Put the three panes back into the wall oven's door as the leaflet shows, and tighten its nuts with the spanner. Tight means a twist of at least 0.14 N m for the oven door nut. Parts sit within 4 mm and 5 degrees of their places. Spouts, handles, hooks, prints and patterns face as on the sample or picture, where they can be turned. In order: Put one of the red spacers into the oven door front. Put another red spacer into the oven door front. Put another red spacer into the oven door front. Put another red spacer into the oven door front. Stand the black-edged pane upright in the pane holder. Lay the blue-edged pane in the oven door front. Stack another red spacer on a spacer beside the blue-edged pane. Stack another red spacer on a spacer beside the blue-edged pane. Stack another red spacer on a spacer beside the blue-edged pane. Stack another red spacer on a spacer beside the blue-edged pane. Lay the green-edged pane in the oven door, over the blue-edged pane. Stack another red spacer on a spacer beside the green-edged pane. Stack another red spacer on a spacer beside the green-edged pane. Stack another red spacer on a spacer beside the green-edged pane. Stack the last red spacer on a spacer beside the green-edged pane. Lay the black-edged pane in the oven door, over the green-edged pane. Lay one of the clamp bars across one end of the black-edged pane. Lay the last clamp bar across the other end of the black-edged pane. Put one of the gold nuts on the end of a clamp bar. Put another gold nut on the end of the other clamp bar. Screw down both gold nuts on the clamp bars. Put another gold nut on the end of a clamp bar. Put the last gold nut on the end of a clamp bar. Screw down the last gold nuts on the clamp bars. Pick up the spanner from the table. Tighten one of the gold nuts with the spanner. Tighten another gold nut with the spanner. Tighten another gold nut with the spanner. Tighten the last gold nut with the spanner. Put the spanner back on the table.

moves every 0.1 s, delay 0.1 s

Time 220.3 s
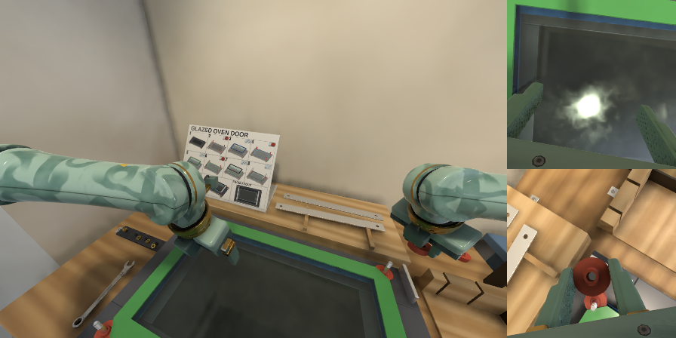C530 R594588313544588521542501409036e628528258 L477590315513596525588501453100e399527292 E500530

R475505496500485500500
R484507498500489501500
R493508500500493501500
R498506500
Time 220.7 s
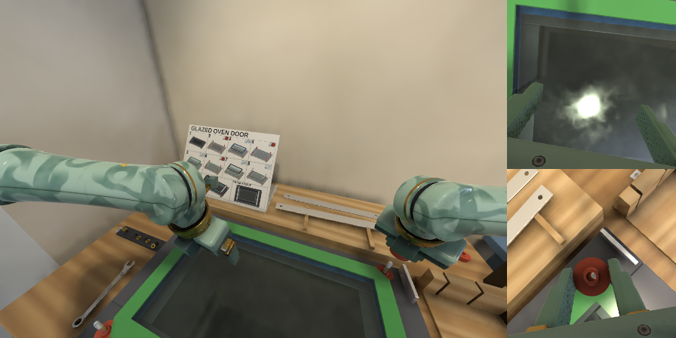C530 R585590312538588529559501419036e626528261 L477590315513596525588501453100e399527292 E500530

R500502499500499500500
hold
hold
R500507500
R499514501
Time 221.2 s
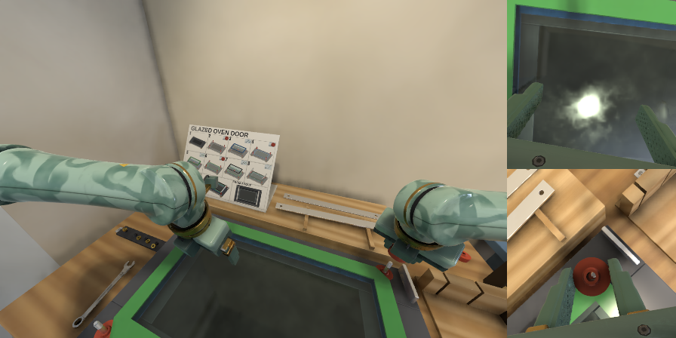C530 R585591312538588530561501421036e626530261 L477590315513596525588501453100e399527292 E500530

R499516500
R500514499
R500513499
R500514499
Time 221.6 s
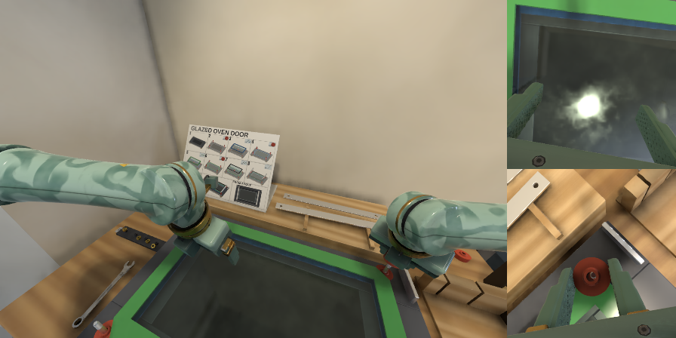C530 R585598312538588530561501421036e626532263 L477590315513596525588500453100e399527292 E500530

R500517500
R500520500
R500518500
R500512499500500500514
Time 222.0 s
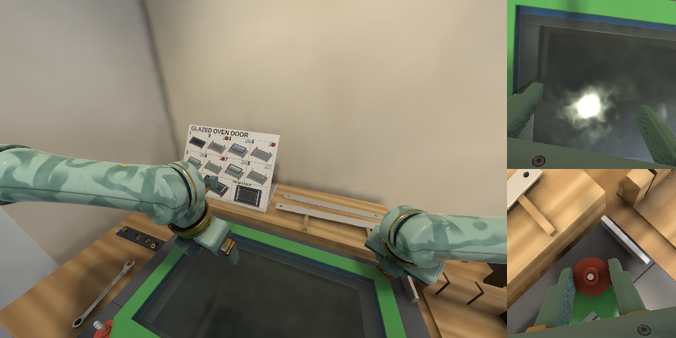C530 R585606312538588530561501421036e625536265 L477590315513596525588501453100e399527292 E500530

R500505499
hold
hold
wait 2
R500491500
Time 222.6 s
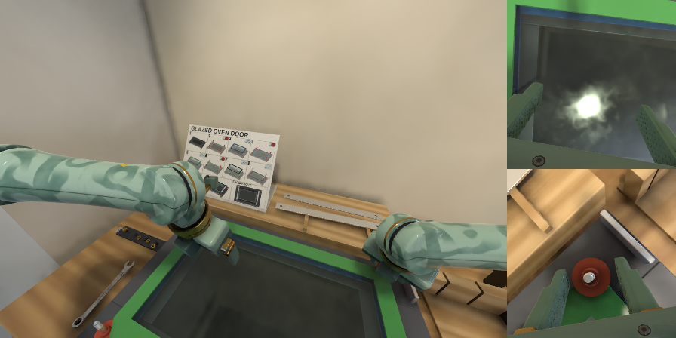C530 R585609312538588530561501421050e625538266 L477590315513596525588501453100e399527292 E500530

R499481500
R497471499499499500500
R491464500498497500500
R476473501494493499500
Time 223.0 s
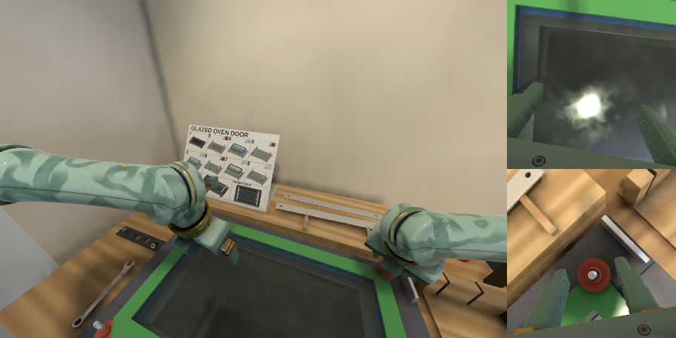C530 R584602312537588530561501421050e625534264 L477590315513596525588501453100e399527292 E500530

R464488504491489498500
R472493510490486498500
R489491517491485499500
R509488523492484500500
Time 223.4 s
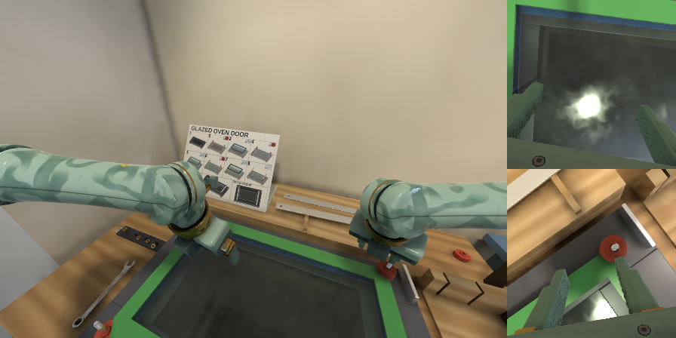C530 R573593315535590525573490432050e618527273 L477590314513596525588500453100e399527292 E500530

R522486528493483501500
R527485530494483501500
R529484531494483501500
R529485530494483500500
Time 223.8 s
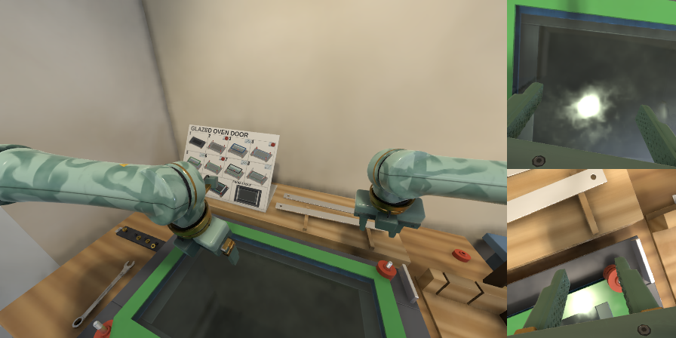C530 R580588327528593522587484454050e621530270 L477590315513596525588501453100e399527292 E500530

R528485530494483500500
R528485530494483500500
R528485530494483500500
R529485530494483500500
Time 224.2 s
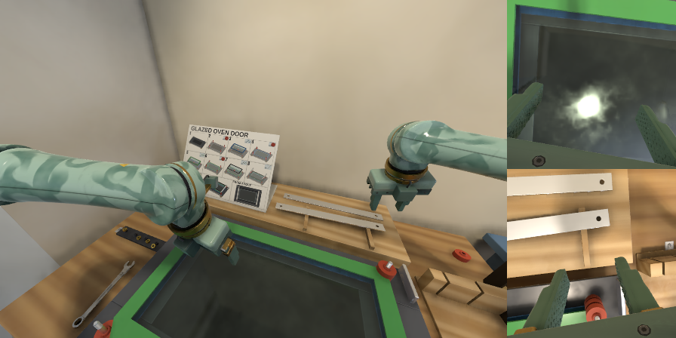C530 R593581340522596519596482480050e621532270 L477590315513596525588501453100e399527292 E500530

R529487527495483499500
R531490523495484497500
R534495519495485495500
R537500513495486492500
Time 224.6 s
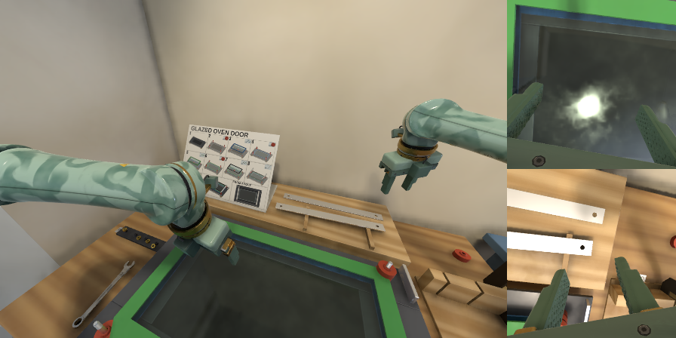C530 R606576352518597515598481506050e617532275 L477590315513596525588501453100e399527292 E500530

R540505508495486489500
R541508505496487488500
R542510502496488487500
R544511502496487486500
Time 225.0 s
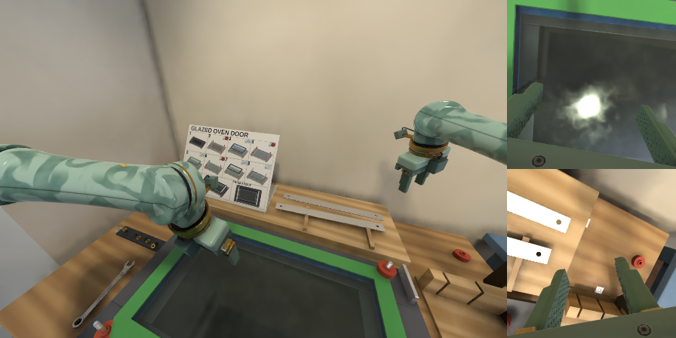C530 R624578356528595511591470528050e615535278 L477590315513596525588501453100e399527292 E500530

R543510502497487486500e504505497
R543510501497487486500
R543510501496488487500
R544511502496488487500
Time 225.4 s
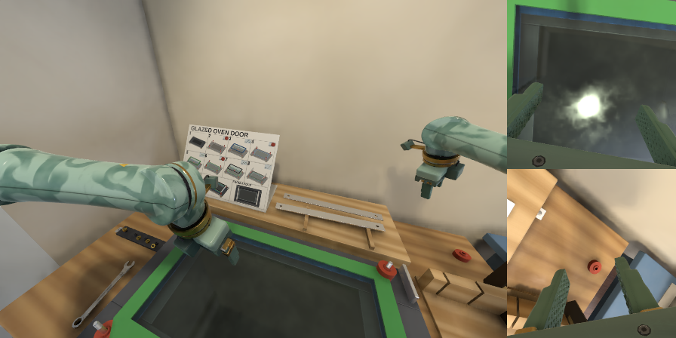C530 R643582356544589513576456547050e616538277 L477590315513596525588500453100e399527292 E500530

R542510503496487487500
R539511500495487487500
R533512498494488488500
R527514494492488490500
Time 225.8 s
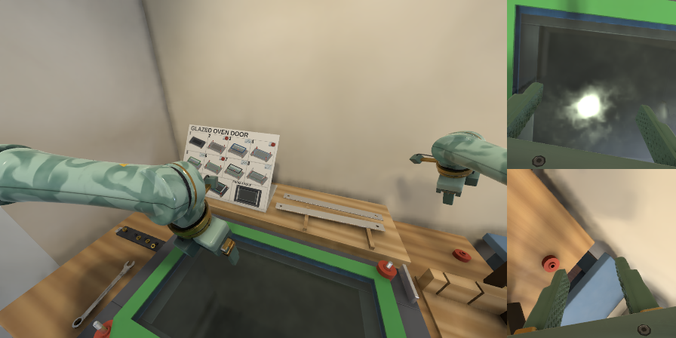C530 R661588357557581515557448564050e617543277 L477590315513596525588501453100e399527292 E500530

R520516491490489492500
R513519487487490494500
R507520484486491495500
R505520482485491496500
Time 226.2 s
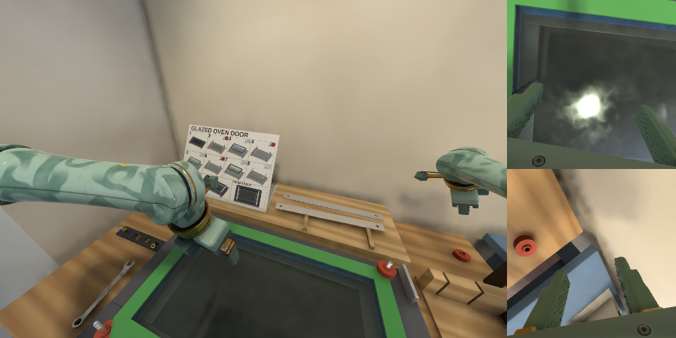C530 R671595353563576513539454580050e618547276 L477590315513596525588501453100e399527292 E500530

R504520482485491496500
R504521482485491496500
R504521482485492497500
R504520482485492497500e501505499
